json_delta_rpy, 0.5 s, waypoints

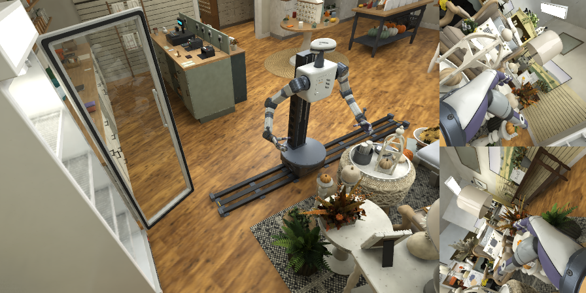R 274 -441 233, 74 64 20, 66 -75 -3, 96, tips 15 -12 123, 21 106 124, 4 106 125, -13 107 122, -28 104 102. L 460 138 241, 20 -97 14, -98 -21 -5, 96, tips 15 12 123, 21 -106 124, 4 -106 125, -13 -107 122, -28 -104 102. Base. Camera 1472 -1438 1524, -72 26 -64, 43 90 -12

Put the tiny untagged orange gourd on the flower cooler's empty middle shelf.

{"right": {"position": {"x": 202.1, "y": -49.0, "z": -7.9}, "rotation": {"roll": 2.5, "pitch": 3.4, "yaw": -14.0}}, "left": {"position": {"x": 0.1, "y": 0.1, "z": 0.0}}}
